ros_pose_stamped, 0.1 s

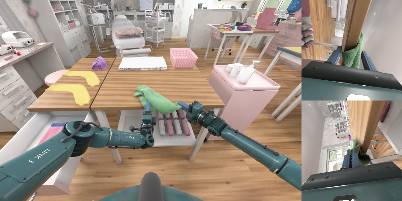R 599 -159 846, 81 58 -10, -5 -11 -99, 3. L 631 16 792, 99 -3 12, -12 2 99, 60. Base. Head 0 40. Camera 114 0 1280, 77 0 -64, 0 -100 0
right_pose: {position: {x: 0.5986, y: -0.1592, z: 0.8465}, orientation: {x: -0.670, y: 0.321, z: -0.324, w: 0.586}}
right_gripper: {position: 0.0030}
left_pose: {position: {x: 0.6309, y: 0.0158, z: 0.7922}, orientation: {x: 0.471, y: 0.465, z: 0.518, w: 0.542}}
left_gripper: {position: 0.0597}
base: {forward: 0.0000, left: 0.0000, turn_left: 0.000}
head: {pan: 0.002, tilt: 0.700}

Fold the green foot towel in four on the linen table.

right_pose: {position: {x: 0.5984, y: -0.1591, z: 0.8462}, orientation: {x: -0.670, y: 0.321, z: -0.324, w: 0.586}}
right_gripper: {position: 0.0000}
left_pose: {position: {x: 0.6262, y: 0.0162, z: 0.7947}, orientation: {x: 0.471, y: 0.465, z: 0.518, w: 0.542}}
